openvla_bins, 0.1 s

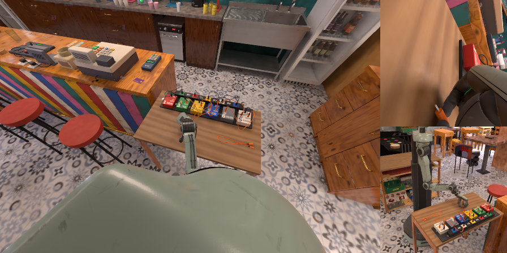R -16 -22 933, 40 14 91, -69 -61 40, 0, tips 23 41 128, 25 67 131, 8 54 76, -13 51 67. Base. Head 38 57. Camera 772, 0 -55 -83

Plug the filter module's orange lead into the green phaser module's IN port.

128 129 128 128 128 128 1 128 128 128 128 128 128 128 128 128 128 128 128 128 128 128 128 128
